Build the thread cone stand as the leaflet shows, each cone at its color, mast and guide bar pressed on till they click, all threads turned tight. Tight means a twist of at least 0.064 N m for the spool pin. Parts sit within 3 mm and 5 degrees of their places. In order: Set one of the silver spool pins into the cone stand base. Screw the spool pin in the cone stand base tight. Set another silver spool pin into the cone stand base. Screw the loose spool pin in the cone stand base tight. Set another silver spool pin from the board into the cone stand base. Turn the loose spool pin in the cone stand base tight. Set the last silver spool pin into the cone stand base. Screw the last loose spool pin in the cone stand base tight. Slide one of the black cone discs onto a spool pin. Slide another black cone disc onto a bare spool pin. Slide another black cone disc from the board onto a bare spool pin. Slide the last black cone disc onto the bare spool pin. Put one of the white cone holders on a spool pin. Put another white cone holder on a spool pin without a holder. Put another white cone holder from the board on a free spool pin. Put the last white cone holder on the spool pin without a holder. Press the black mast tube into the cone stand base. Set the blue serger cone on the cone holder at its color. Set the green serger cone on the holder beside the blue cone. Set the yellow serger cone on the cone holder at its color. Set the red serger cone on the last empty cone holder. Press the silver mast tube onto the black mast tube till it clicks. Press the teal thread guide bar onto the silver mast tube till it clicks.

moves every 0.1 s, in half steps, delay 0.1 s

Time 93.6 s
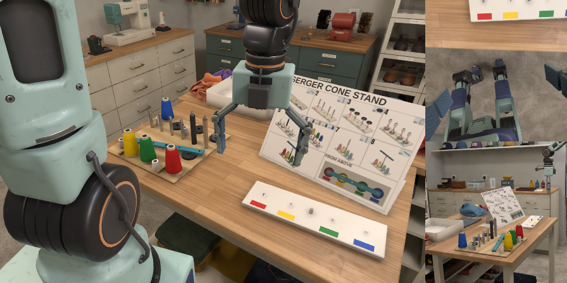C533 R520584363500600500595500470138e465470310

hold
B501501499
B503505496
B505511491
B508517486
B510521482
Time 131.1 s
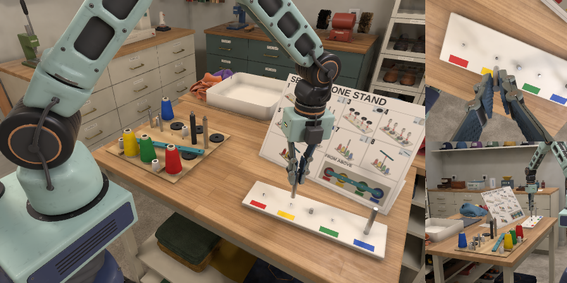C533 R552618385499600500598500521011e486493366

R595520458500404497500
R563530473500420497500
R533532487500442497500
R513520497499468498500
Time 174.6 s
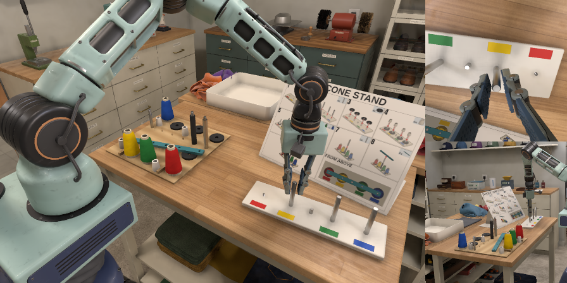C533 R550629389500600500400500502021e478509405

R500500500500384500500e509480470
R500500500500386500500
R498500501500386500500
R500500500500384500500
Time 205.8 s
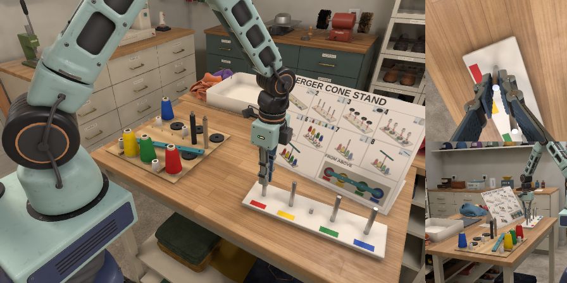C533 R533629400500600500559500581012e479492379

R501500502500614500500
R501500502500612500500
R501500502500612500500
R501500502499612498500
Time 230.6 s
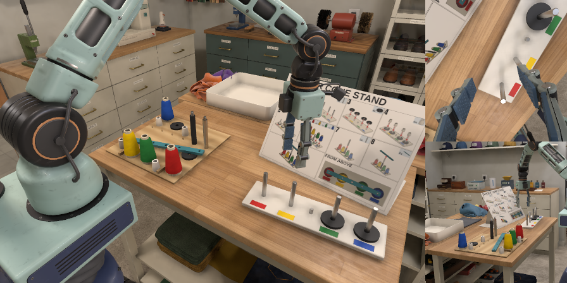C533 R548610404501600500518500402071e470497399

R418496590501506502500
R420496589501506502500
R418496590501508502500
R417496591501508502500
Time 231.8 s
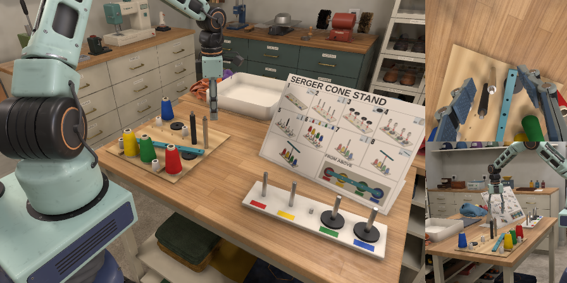C533 R497607462501600500503500400071e434496415

R418496590501506502500
R418498590501506502500
R418504590500506500500e465542533
R420514589502508499500e466552537
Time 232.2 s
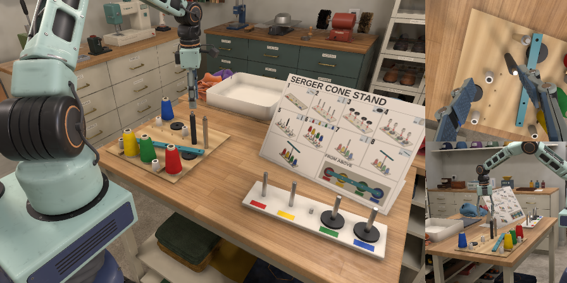C533 R477606485501600499498499400071e426502421

R423528586503506500500e473558539
R436552571501504502500e484560538
R453576553501504502500
R475596530
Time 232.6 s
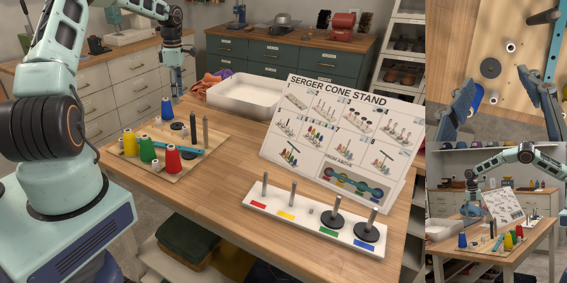C533 R461612503501600499493499400071e420515430

R495598509
R503580500
R502554499
R502526499
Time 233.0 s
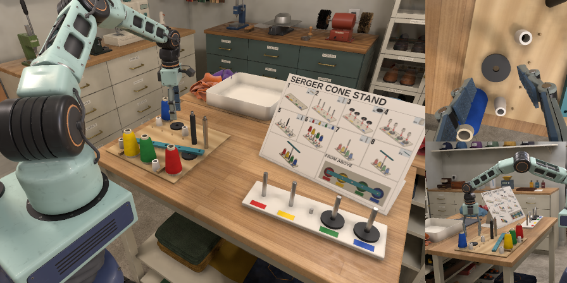C533 R457632506500600499492499400071e421526435

hold
hold
hold
R500516500
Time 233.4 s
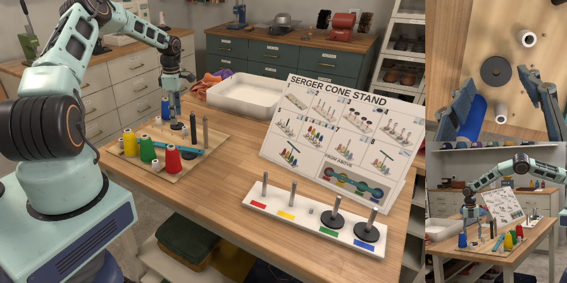C533 R457635506500600500492500400071e421527436

R498532501
R498542501
R500536500500500500472
R502524499
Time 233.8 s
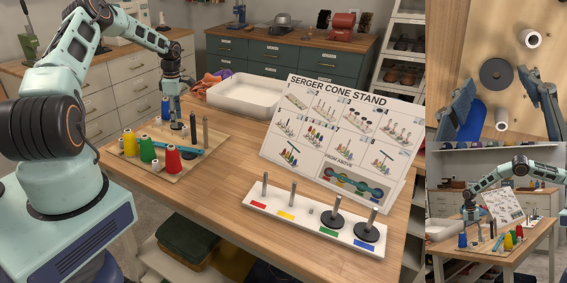C533 R457640507500600500492500400071e421530437

R501510502502500499500
hold
hold
hold
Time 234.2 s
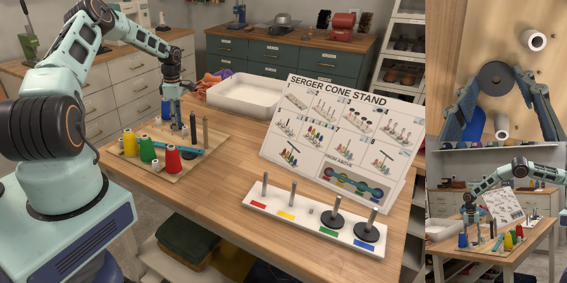C533 R457643506501600500492500400057e421532438

hold
R500478500
R504452499
R527428489e504460486
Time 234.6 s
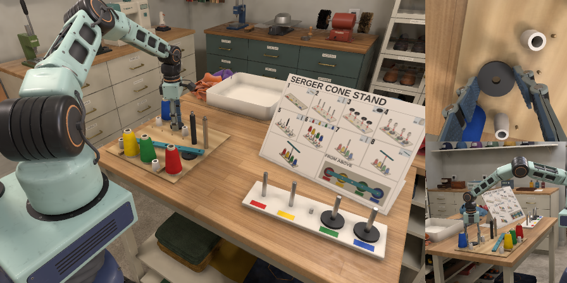C533 R457642507501600500492500400057e421531437

R554422478e518456484
R581432467e535458483
R602448455
R609468444
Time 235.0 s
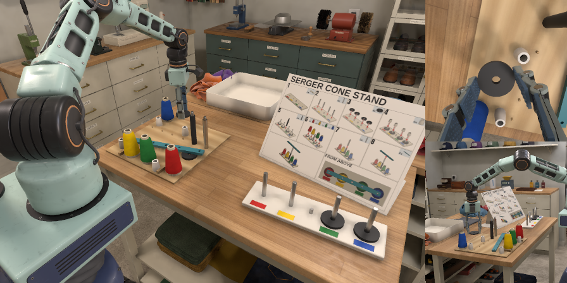C533 R468627502501600500492501400057e424521434

R608478440
R606484437
R605486433
R600490426e548486483
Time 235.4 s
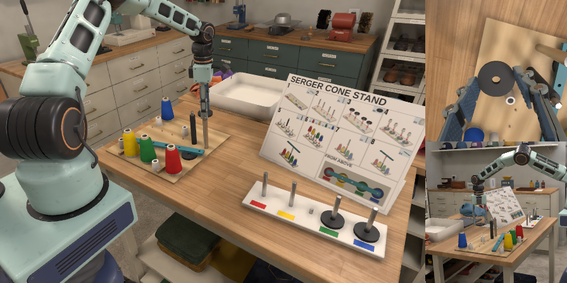C533 R491621489501600500492500400057e437515430

R596490422e546486481
R591490415e547482478
R587488411
R582490407500502500500
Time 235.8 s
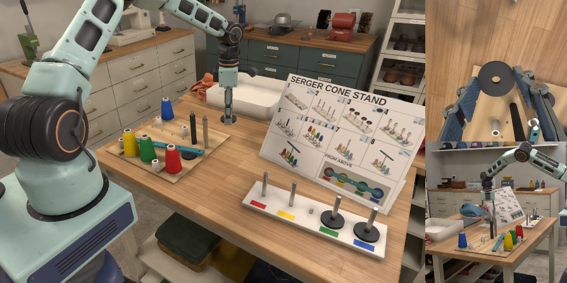C533 R510619474500600500492500400057e447511425

R577490404
R570490399
R567490394
R561490390
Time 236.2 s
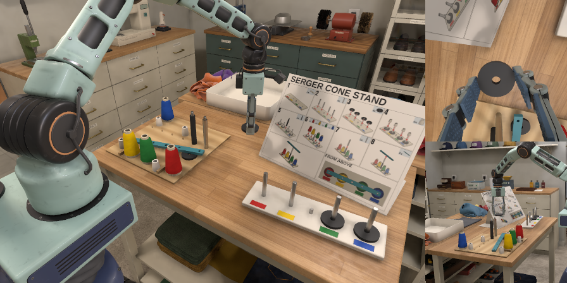C533 R529616451500600501491501400056e457506417

R554490388e532484467
R548490386
R544490384
R540490379
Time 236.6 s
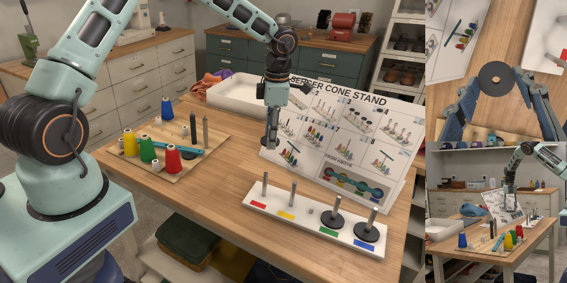C533 R541614426500600501491501400056e465502409

R535492380
R526498385
R519508395
R513522429
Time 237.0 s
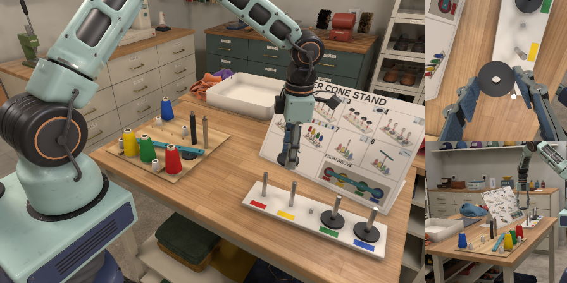C533 R547613403500600500491501400056e472498399

R507530461497502500500
R502522486
hold
hold
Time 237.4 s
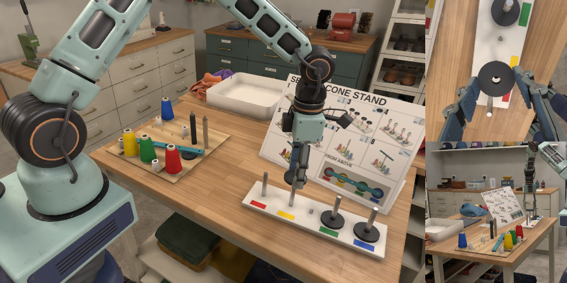C533 R550618389500600499490499400056e476499396

hold
hold
R500504500
R502510499
R502512499
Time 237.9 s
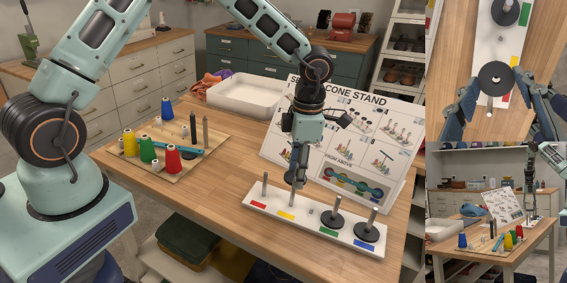C533 R549618390500600499490499400056e476499396

R501510502
R500510500
R500510500
R500508500
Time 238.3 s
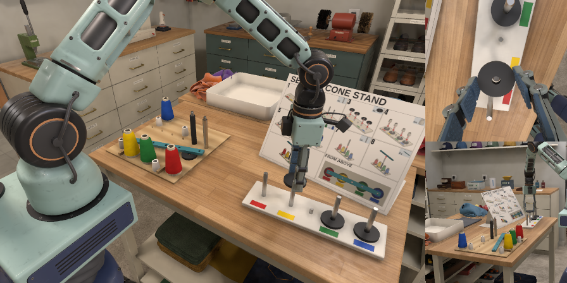C533 R550620390500600499490499400056e477500396

hold
hold
hold
R500520500
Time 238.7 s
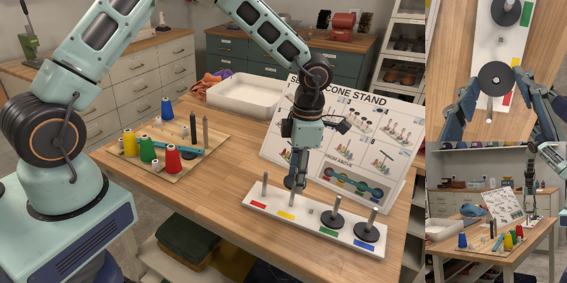C533 R550621390500600499490499400056e478501396

R500544500
R500564500e524534514
R500570500
R500566500
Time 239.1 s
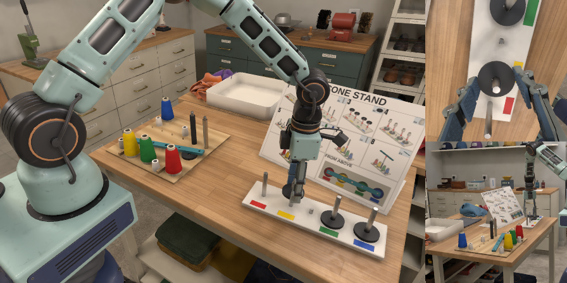C533 R550630390500600499490499400056e481505398

R500552500502500499512
R500530500
R500512500
hold
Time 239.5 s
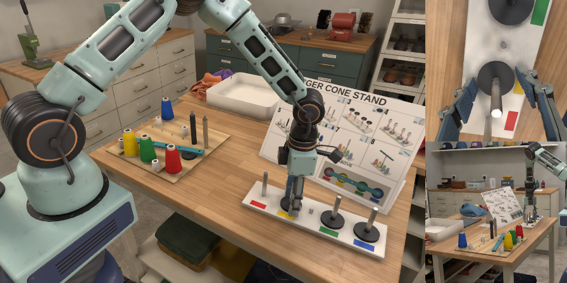C533 R550641390500600500490500400068e486511399

hold
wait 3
R500476500
R500448500500500500476
R496418501
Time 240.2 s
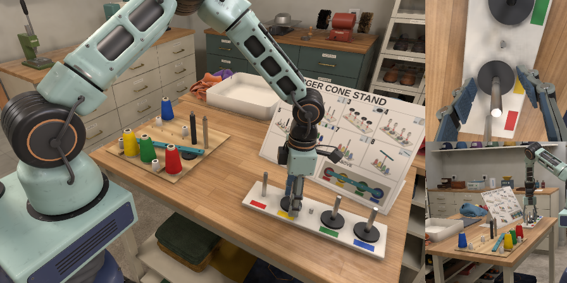C533 R550640390500600500490500400068e485510399

R485404504
R454410513498502501500
R420426525498504501500e414438501
R396450536498506501500e406442503
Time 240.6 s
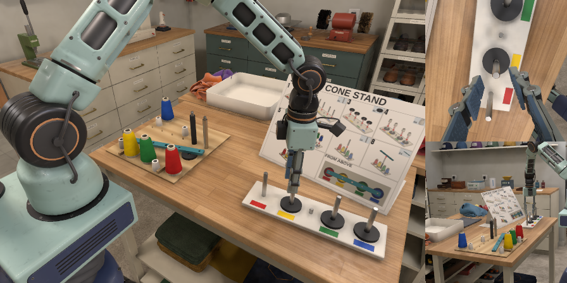C533 R545621391501600500490500401044e474498397

R387470544498508501500e406450500
R384488550500508503500e412460498
R382496557500508503500e415466496
R386498559498510501500e421472496
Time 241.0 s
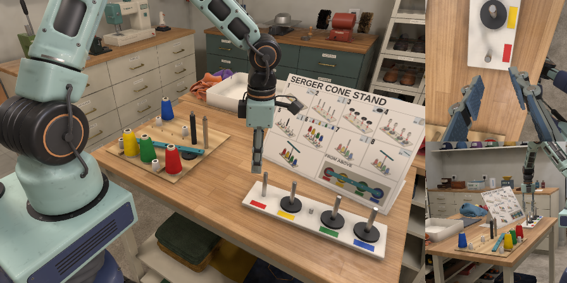C533 R522613400501600500485500401044e454487397

R392498563500508500500e425478495
R392500570501508502500
R397500573500508503500
R401500578500508503500
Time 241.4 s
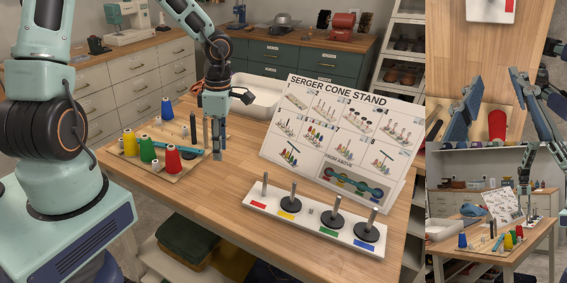C533 R501613413502600500479500402044e437481395

R403500584501508502500
R409500588501508502500
R411502591501508502500
R415506595501508502500e445524531
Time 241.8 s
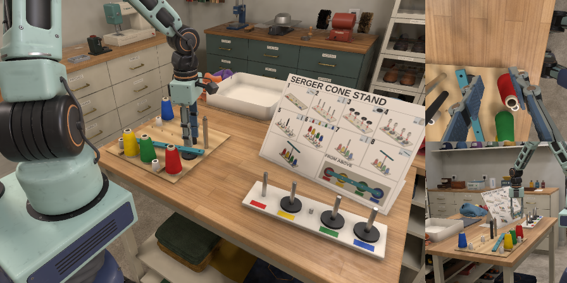C533 R478613433501600500472500404044e424482397

R419510597501508502500
R424522601500508500500
R433536596501508502500
R448560577501506502500
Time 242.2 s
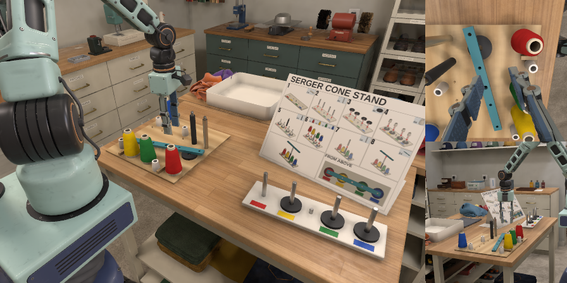C533 R462614451501600500467500406044e413488406

R467576552503504500500
R485570527503502500500
R497554510
R503528500
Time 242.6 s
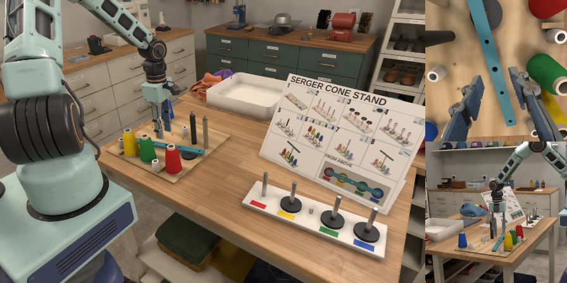C533 R452629466501600499463499407044e409500417

hold
hold
hold
R502518499
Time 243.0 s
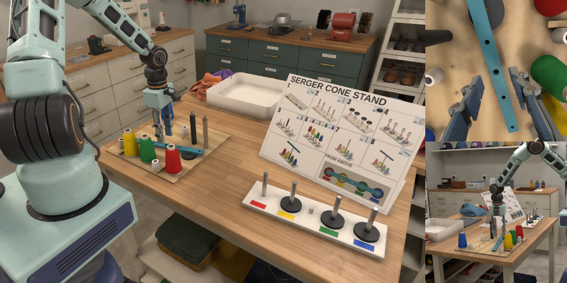C533 R452633466501600500463500407044e410501419

R502534499
R503542500
R501538502500500500460
R502524499500500500460
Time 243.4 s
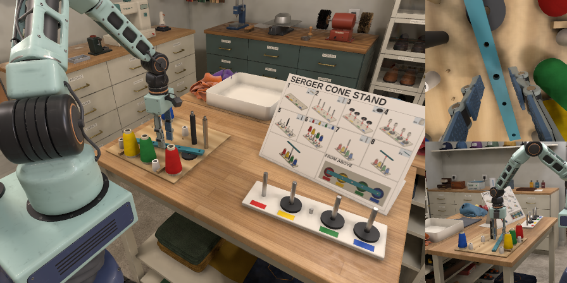C533 R452639466501600500463500407044e412504422

R500510500500500500460
R499502498500500500466
hold
hold
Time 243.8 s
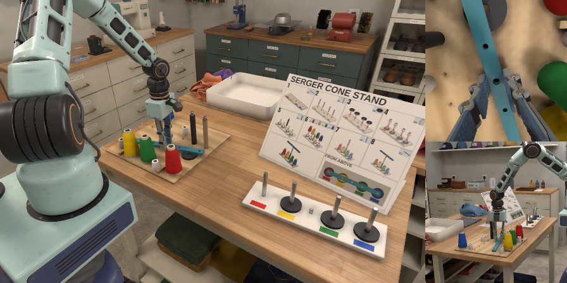C533 R452642466501600500463500407024e412506423

hold
hold
R498490504
R496482508501498502500
R492482516501496502500
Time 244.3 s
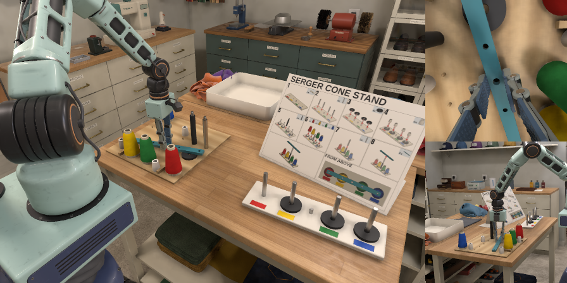C533 R452642466501600500463500407023e412506423

R489488521501496502500
R487496526501494502500
R487500526501494502500e492514509
R487506526501496502500
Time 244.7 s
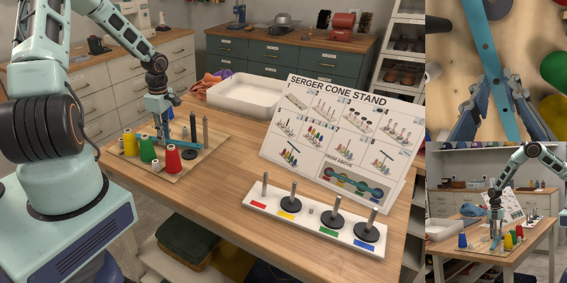C533 R450639471499600501466500406023e412506423

R487514523501496502500
R492520516501496502500
R496520508
R500514503
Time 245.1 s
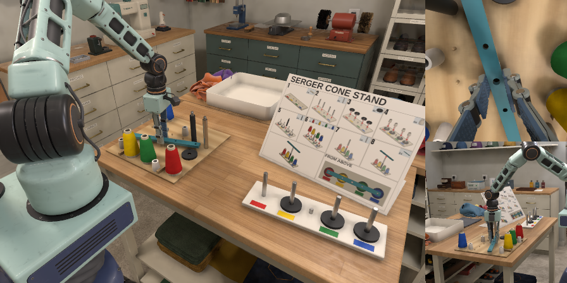C533 R448641475498600501470500405023e411509425

R500506500500500500518
R500502500
R500502500500500500500
hold
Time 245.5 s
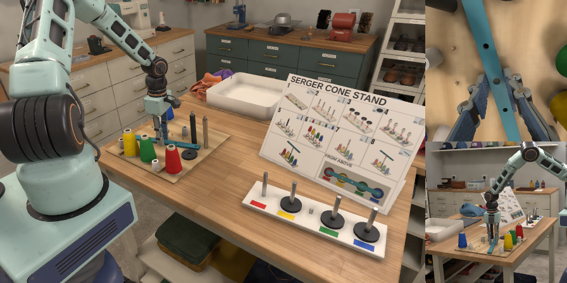C533 R448643476498600501470500405031e411511426

hold
hold
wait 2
R500478500
R503452498500494500529
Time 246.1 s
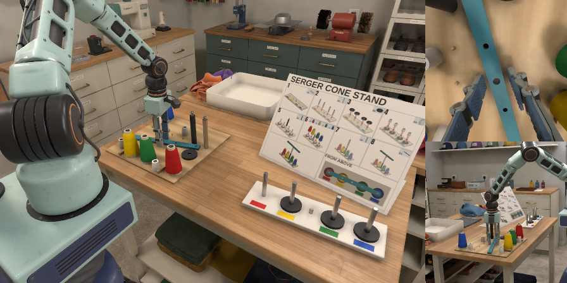C533 R448643476498600501470500405041e411511426

R517430486500474500500
R536428471499450498500
R552448459499428498500
R560474453499412498500
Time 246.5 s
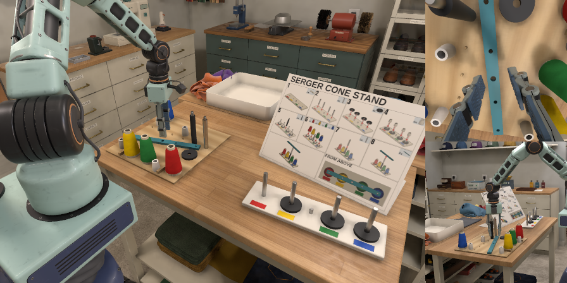C533 R453629472498600501495501400042e414501420

R567494450499404498500
R567506450499404498500
R564516452500408497500
R557524455502416499500e558494490
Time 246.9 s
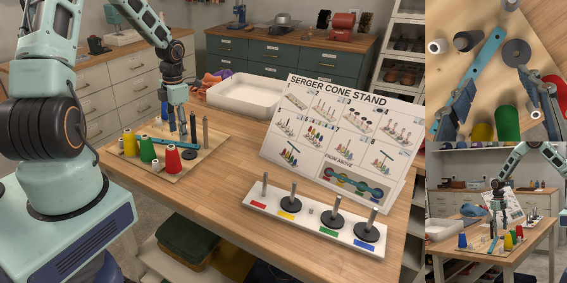C533 R465628462500600499554500416071e427494414

R541532468500438500500
R524534481500464500500
R509522493499484498500
R503508498
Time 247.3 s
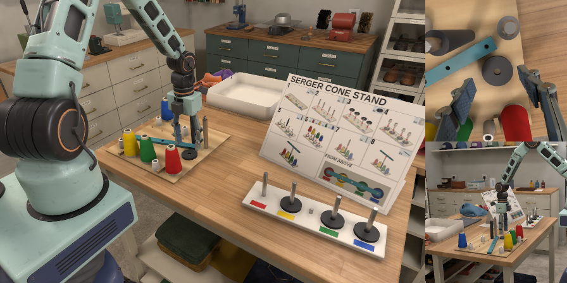C533 R474634455500600500586500449071e438495413

hold
R500500500
R500502500
R500516500
R500530500
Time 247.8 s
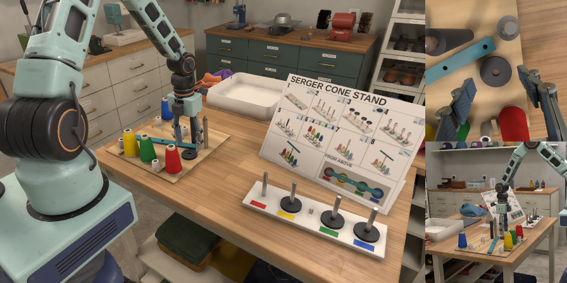C533 R474635454501600500587499451070e438496414

R500538500
R500534500500500500473
R500522500
R500510500
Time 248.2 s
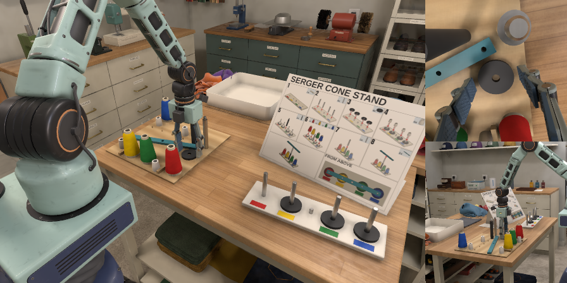C533 R474642454501600499587499451070e440500418

hold
hold
hold
hold
